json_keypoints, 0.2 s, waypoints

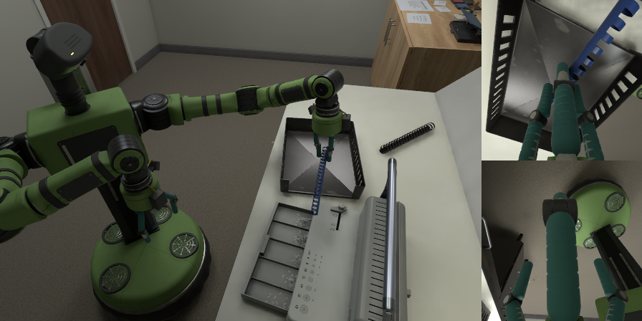R 405 81 114, 0 0 -100, 0 -100 0, 102. L 433 619 119, 12 5 -99, 23 -97 -2, 28. Camera 922 86 722, -67 33 -67, 48 88 -5
{"right": {"points": [405.2, 80.8, 233.9, 405.1, 141.8, 113.9, 405.2, 19.8, 113.9]}, "left": {"points": [417.6, 613.0, 237.8, 438.1, 595.7, 118.4, 427.0, 642.9, 119.5]}}

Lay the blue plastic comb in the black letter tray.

{"right": {"points": [405.3, 80.8, 233.2, 405.3, 141.8, 113.2, 405.4, 19.8, 113.2]}, "left": {"points": [367.0, 659.2, 236.8, 387.2, 645.4, 117.3, 376.0, 688.2, 118.6]}}
